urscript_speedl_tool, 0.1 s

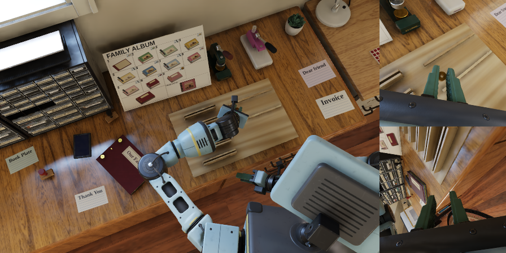R 200 1312 240, -73 62 28, 58 78 -22, 26. L 198 1321 532, 30 72 63, 90 1 -43, 14. Base. Camera 1435, 0 95 32, 100 0 0

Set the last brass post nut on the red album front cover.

speedl(in_tool([0.000, 0.000, 0.000, 0.00, 0.00, 0.00]), a=5) # right
rq_move(195) # right
speedl(in_tool([-0.020, -0.007, -0.059, -0.25, 0.01, 0.33]), a=5) # left
rq_move(255) # left
set_base([0.000, 0.000, 0.00])
